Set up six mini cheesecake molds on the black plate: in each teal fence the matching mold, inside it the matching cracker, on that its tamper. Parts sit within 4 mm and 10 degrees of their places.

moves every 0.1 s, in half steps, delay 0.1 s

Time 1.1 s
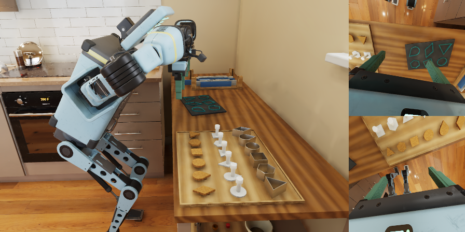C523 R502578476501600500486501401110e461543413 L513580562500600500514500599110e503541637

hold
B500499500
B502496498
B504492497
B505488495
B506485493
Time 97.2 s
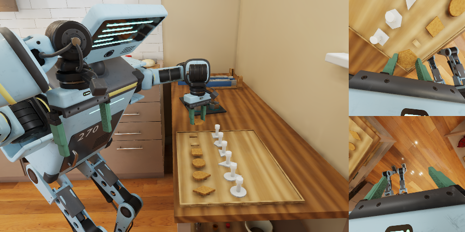C523 R447569368501600500450501414110e387544330 L521614490500600500415500447047e516578563

L535486605501486502500
L536496608503486501500
L534500609502486499500
L536500608502486499500
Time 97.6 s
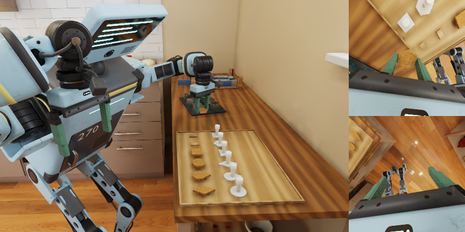C523 R447569368501600500450501414110e387544330 L529611515500600500422500438047e496573584

L536500608500486500500
L536500608500486500500e437492538
L534500609502486499500
L536500608502486499500
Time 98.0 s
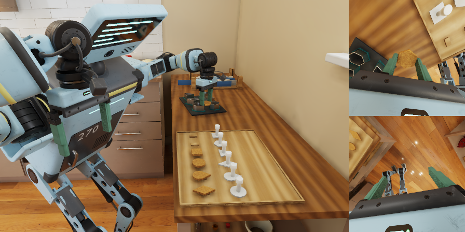C523 R447569368501600500450501414110e386544330 L537611539500600500428499430047e483571592

L536500608502486499500
L535500606502488499500
L534502607502490499500e480500508
L534506607502492499500
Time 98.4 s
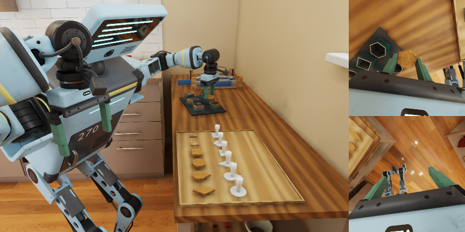C523 R447569368501600500450500414110e386544330 L544612559499600500434499424047e477569594

L533512601502494499500
L529516590
L520514563
L512512536
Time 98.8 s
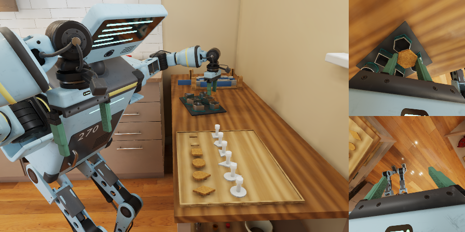C523 R447569369501600500450500414110e387544330 L550614580500600500437500422047e475569595

L506510515
L504508505
L502506499
hold
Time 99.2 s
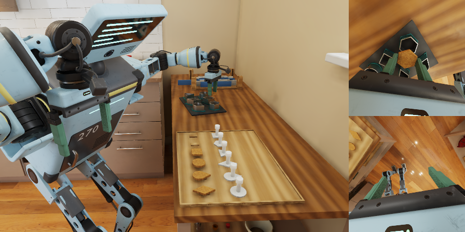C523 R447569368501600500450500414110e387544330 L552616583500600500437500422047e476569594

L500502500
hold
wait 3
L504510494
L511522489
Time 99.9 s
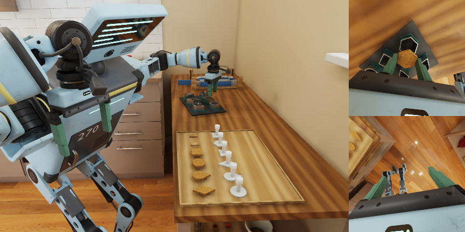C523 R447569368501600500450500414110e387544330 L552617583500600500437500422047e476569594

L515534488
L515544488500502500500
L510542492
L503532497e500508500
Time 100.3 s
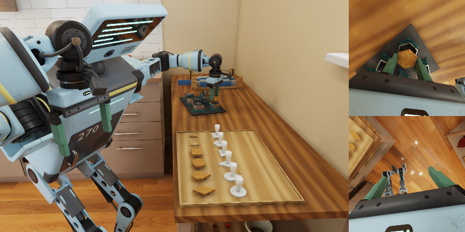C523 R447569368501600500450500414110e387544330 L554623580500600500437500423047e478570594

L500522500
L500514500
hold
L500504500
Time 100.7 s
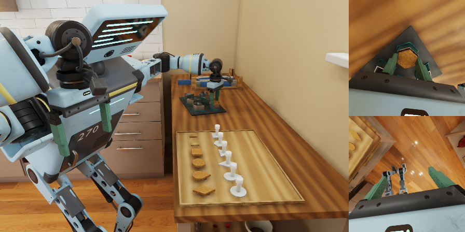C523 R447569368501600500450500414110e387544330 L555629580500600500437500423047e479571593

hold
hold
L500500500
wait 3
L500500500500500500509
hold
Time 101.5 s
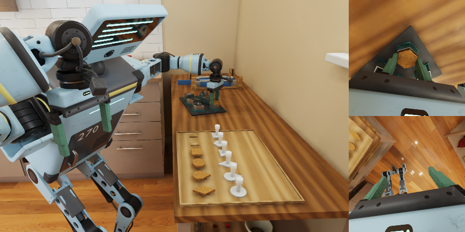C523 R447569368501600500450500414110e387544330 L555629580500600500437500423048e479571593

hold
hold
hold
hold
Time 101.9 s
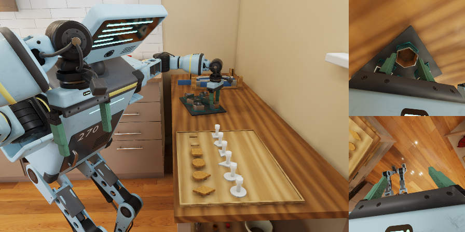C523 R447569368501600500450500414110e387544330 L555629580500600500437500423056e479571593

L500490500
L500476496
L495452483
L490436463
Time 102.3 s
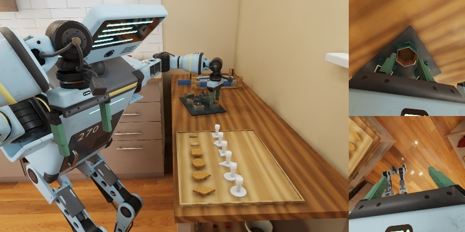C523 R447569369501600500450500414110e387544330 L555625579500600500437500423056e479570593

L481442436500506500500
L475456415500510500505
L471474404498516501500
L469486400498520501500e517508493
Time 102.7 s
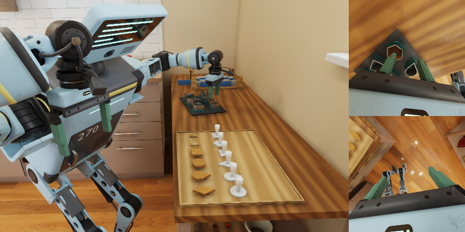C523 R447569368501600500450500414110e387544330 L551614567500600500434501425056e479570593

L471494398498524501500
L471498398500526500500
L469502398501526502500
L469502398499526503500
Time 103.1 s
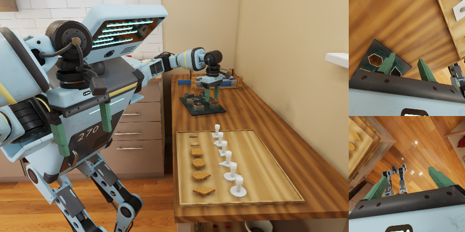C523 R447569368501600500450500414110e387544330 L544612546501600500422501438061e483571591

L471500398498528501500
L469500398498528501500
L469500398498526501500
L469500398498526501500
